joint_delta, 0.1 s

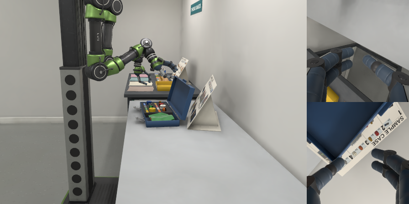R joints -36 -9 127 -39 -103 -17, 492 -76 1125, 85 11 -52, 26 76 59, 44, tips 0 -31 146, 12 30 147, -12 30 147. L joints 51 -16 120 0 -111 -38, 320 432 982, 56 7 -83, -80 -24 -56, 15, tips 0 17 146, 12 -15 147, -12 -16 147. Torso joints 789. Base. Camera 383 -1708 1351, -1 97 -24, 100 1 1

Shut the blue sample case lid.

R477548461564461612499t500500500i500500500m500500500 L500500500500500500501t500500500i500499500m500500500 B500500500
